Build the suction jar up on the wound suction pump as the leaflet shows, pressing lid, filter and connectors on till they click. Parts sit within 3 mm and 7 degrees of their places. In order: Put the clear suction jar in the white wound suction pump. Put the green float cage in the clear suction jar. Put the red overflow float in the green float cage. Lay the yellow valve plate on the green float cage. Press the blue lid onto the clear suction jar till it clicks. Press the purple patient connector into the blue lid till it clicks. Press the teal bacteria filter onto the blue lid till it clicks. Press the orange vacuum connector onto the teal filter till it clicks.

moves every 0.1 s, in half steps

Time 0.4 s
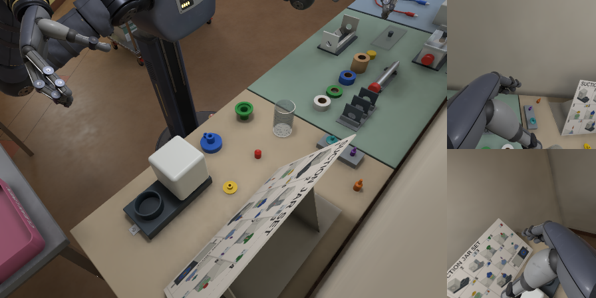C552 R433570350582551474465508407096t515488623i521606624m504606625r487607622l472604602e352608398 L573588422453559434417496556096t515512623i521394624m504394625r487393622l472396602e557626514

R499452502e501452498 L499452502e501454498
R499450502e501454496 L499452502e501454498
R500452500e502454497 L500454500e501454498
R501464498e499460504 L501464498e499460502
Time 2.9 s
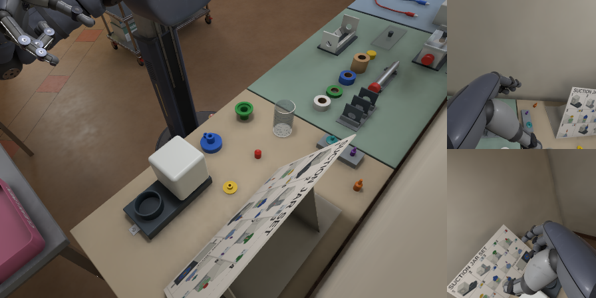C552 R433557350582551474465508407051t515501624i516591625m506543574r490540566l479539560e352594398 L573577423453559434417496556096t515512623i521394624m504394625r487393622l472396602e557613514

hold
Rm500500501
R503502500r500500501l500500501
R504506498501500498500
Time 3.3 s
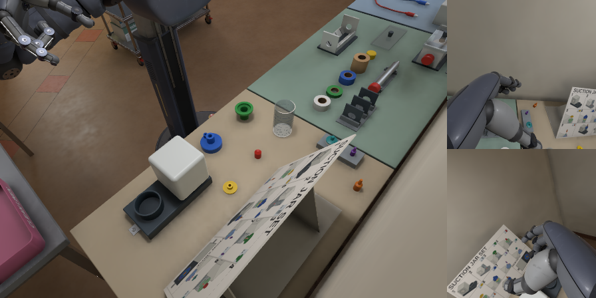C552 R433557350582551474465508407051t515502624i516592625m506543574r490540566l479539559e352594398 L572577423453559434417496556096t515512623i521394624m504394625r487393622l472396602e557613514

R504510495503500500500e504508498
R505512494503500500500e508510496
R509516491504500498500e509512494
R513520489507500497500e506514495
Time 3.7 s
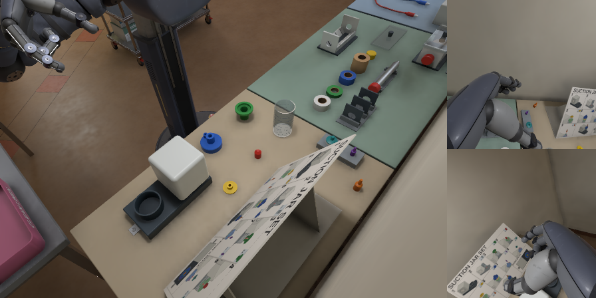C552 R434560349583551475466511407051t515501624i516592625m506543574r490540567l479539560e354596397 L572577423453559434417496556096t515512623i521394624m504394625r487393622l472396602e557612514

R514524488507500497500e513514492
R517526487507500497500e513518492
R519530487507500497500e516520492
R524532488508498499500e518520488
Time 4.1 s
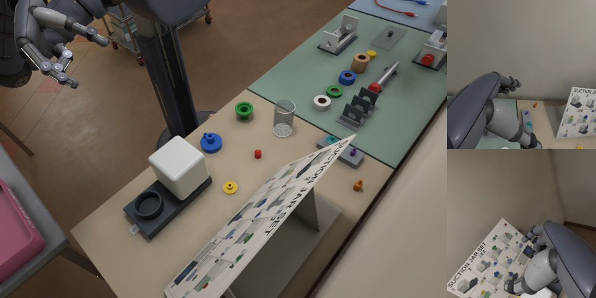C552 R438566346584550478466516407051t515501624i516592625m506543574r490540567l479539560e356600395 L572577423453559434417496556096t515512623i521394624m504394625r487393622l472396602e557613514

R528534488510498497500e521522488
R534538487510498497500e524522488
R540538489508496499500e526522484
R543540492508494499500e529522484
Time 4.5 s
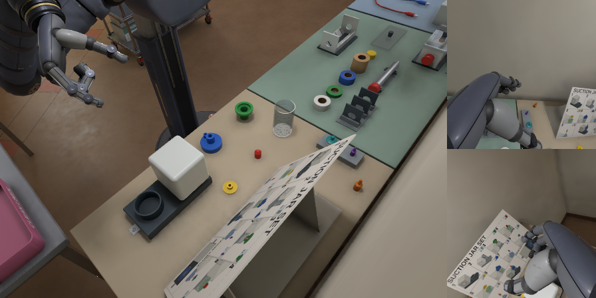C552 R445573344585550483468523408051t515501624i516592625m506543574r490540567l479539560e361604393 L572577423453559434417496556096t515512623i521394624m504394625r487393622l472396602e557612514

R548540495508494499500e529524484
R554540497508494499500e534522480
R559540500507494500500e538520478
R562540503506492502500e540518479
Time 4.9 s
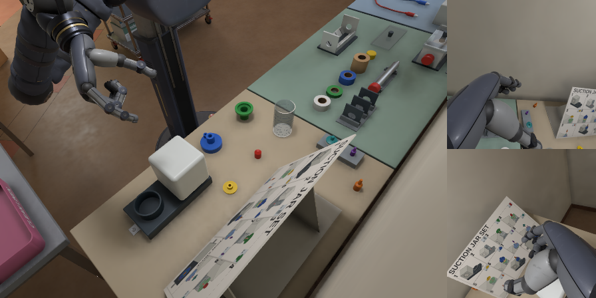C552 R457582343586551490473529408051t515501624i516592625m506543574r490540567l479539560e368609388 L572577423453559434417496556096t515512623i521394624m504394625r487393622l472396602e557613514

R566538508506490502500e542516479
R569536513505490504500e544516477
R573534518502488504500e545512475
R574532521502488504500e545510475
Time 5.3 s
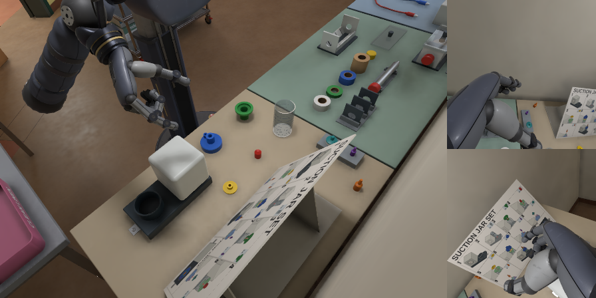C552 R471590346585553499479531407051t515501624i516592625m506543574r490540567l479539560e378612384 L572577423453559434417496556096t515512623i521394624m504394625r487393622l472396602e557612514

R574530524500488503500e546508477
R573526528499486504500e546504477
R573526533497486508500e546500477
R570524536495486506500e546496477
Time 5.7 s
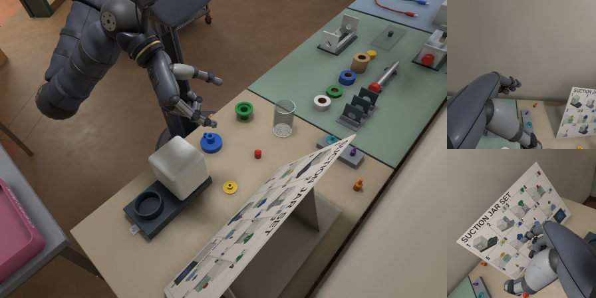C552 R487596352582556506487530405051t515501624i516592625m506543574r490540567l479539560e388613378 L572577423453559434417496556096t515512623i521394624m504394625r487393622l472396602e557612514

R568522536494486505500e545494478
R563520536493486507500e545492478
R560518536491488509500e545488478
R555516537490488507500e541484480
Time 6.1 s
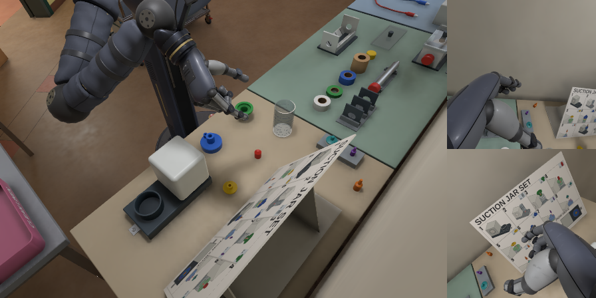C552 R501601360578561511495524403051t515501624i516592625m506543574r490540567l479539560e398611373 L572577423453559434417496556096t515512623i521394624m504394625r487393622l472396602e557612514

R550516536490488507500e536482481
R544516534490488507500e534482483
R539514531488488506500e532482486
R536512528488490506500e529482487
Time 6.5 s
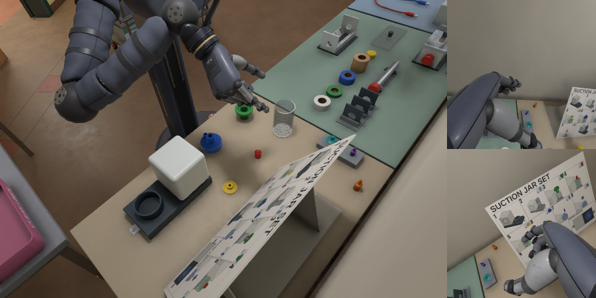C552 R511604367574566512502516401051t515501624i516592625m506543574r490540567l479539560e405607370 L573577423453559434417496556096t515512623i521394624m504394625r487393622l472396602e557613514

R532512528488492506500e529480487
R527512524488492506500e525480489
R523510519491492506500e520482490
R520508517491494506500e520482490
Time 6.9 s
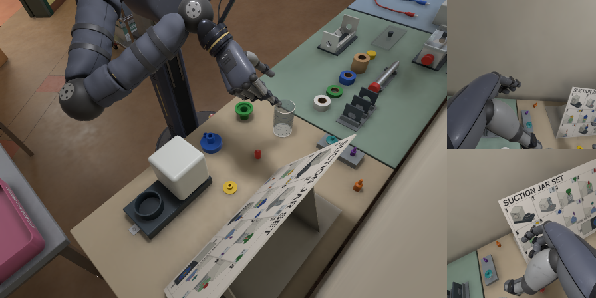C552 R517607372570571511508508401051t515501624i516592625m506543574r490540567l479539560e411603367 L573577423453559434417496556096t515512623i521394624m504394625r487393622l472396602e557612514

R514508515491494506500e516484492
R512508514492494504500e512486494
R510506510493496503500e511488495
R507504507494498501500e508492496
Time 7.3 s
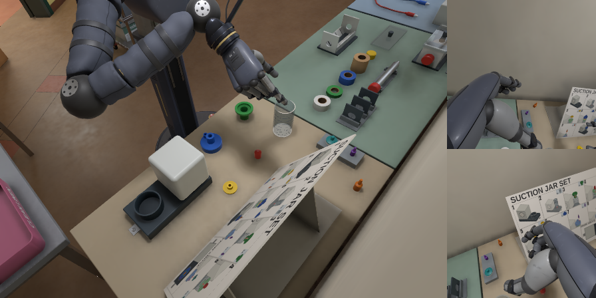C552 R520609375567573509511502401051t515501624i516592625m506543574r490540567l479539560e414600366 L573577423453559434417496556096t515512623i521394624m504394625r487393622l472396602e557612514

R504502505496498502500e507494497
R503502502e504496498
R502500501
hold
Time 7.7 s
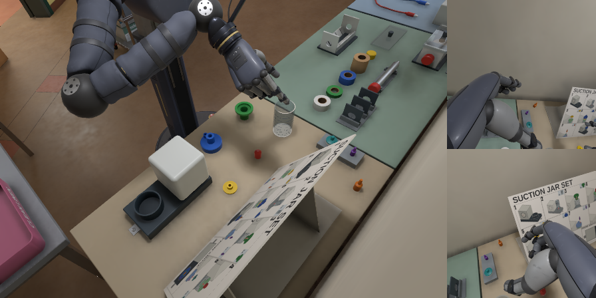C552 R520609375567574508512500401051t515501624i516592625m506543574r490540567l479539560e415599365 L573577423453559434417496556096t515512623i521394624m504394625r487393622l472396602e557613514

hold
R500510507
R499522514500502503500
R499540529498504506500
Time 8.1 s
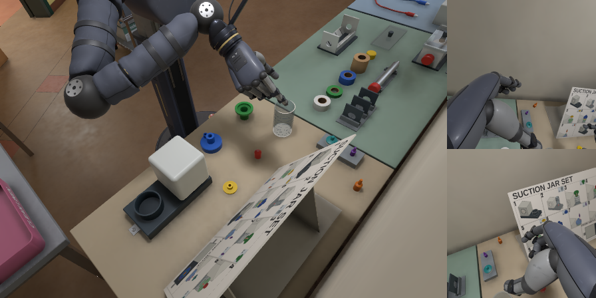C552 R520613377566575507511500401051t515501624i516592625m506543574r490540567l479539560e416600366 L572577423453559434417496556096t515512623i521394624m504394625r487393622l472396602e557613514

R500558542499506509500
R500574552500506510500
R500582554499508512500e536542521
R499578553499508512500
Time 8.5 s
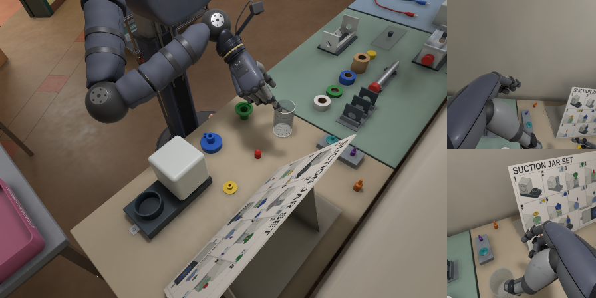C552 R520629388560580504506500400051t515501624i516592625m506543574r490540567l479539560e422609370 L573577423453559434417496556096t515512623i521394624m504394625r487393622l472396602e557612514

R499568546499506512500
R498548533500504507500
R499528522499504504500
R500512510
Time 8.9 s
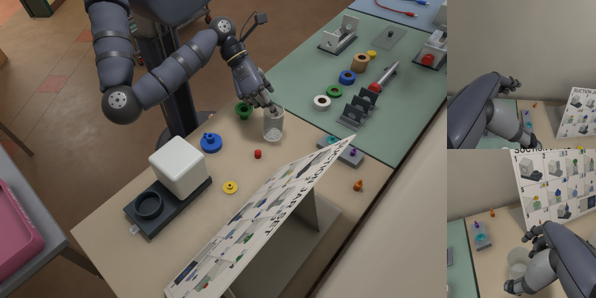C552 R520638395556583501503500400051t515501624i516592625m506543574r490540567l479539560e427615374 L573577423453559434417496556096t515512623i521394624m504394625r487393622l472396602e557612514

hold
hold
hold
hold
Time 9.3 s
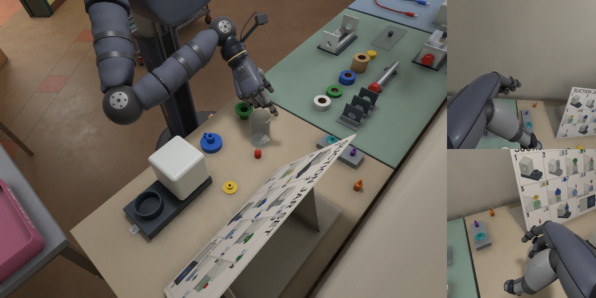C552 R520638395556583501502500400051t515501624i516592625m506543574r490540567l479539560e428616374 L573577423453559434417496556096t515512623i521394624m504394625r487393622l472396602e557612514

hold
R491498496
R481496489
R462492478e453480483
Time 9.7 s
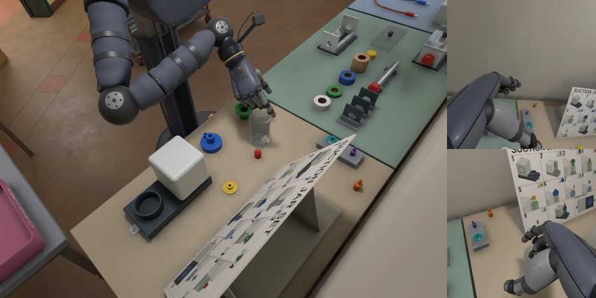C552 R517637393556583501503500400051t515501624i516592625m506543574r490540567l479539560e425615374 L573577423453559434417496556096t515512623i521394624m504394625r487393622l472396602e557612514

R447492471e435470478
R438498470
R438504473
R454508482
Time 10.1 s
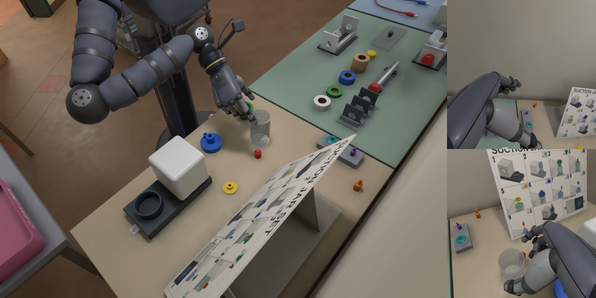C552 R504637387556583501502500400051t515501624i516592625m506543574r490540567l479539560e410609370 L572577423453559434417496556096t515512623i521394624m504394625r487393622l472396602e557613514

R471508492
R487506498
hold
hold
hold
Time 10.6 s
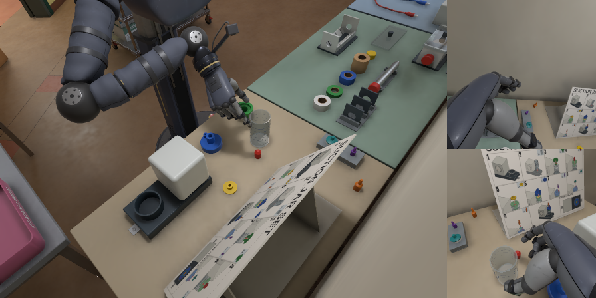C552 R502638386556583501503500400051t515501624i516592625m506543574r490540567l479539560e405608370 L573577423453559434417496556096t515512623i521394624m504394625r487393622l472396602e557612514

R506504499
R513510499
R523520499
R530528499
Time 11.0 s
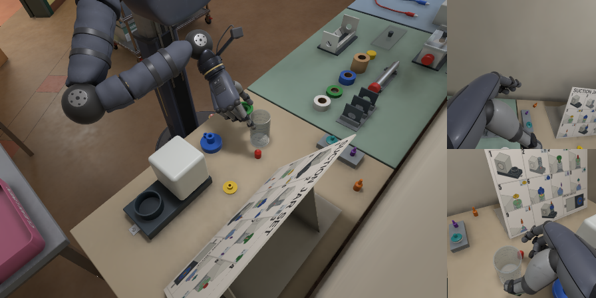C552 R505641386556583501503500400051t515501624i516592625m506543574r490540567l479539560e408609371 L572577423453559434417496556096t515512623i521394624m504394625r487393622l472396602e557612514

R527526500502500501500
R522522501
R516516502
R512512501
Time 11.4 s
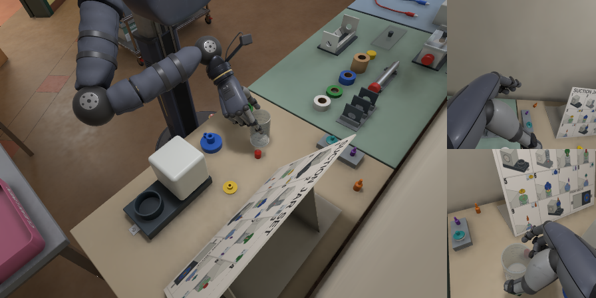C552 R510646386556583502503501400051t515501624i516592625m506543574r490540567l479539560e412613372 L573577423453559434417496556096t515512623i521394624m504394625r487393622l472396602e557612514

hold
hold
hold
Rt500505500i500494500
hold
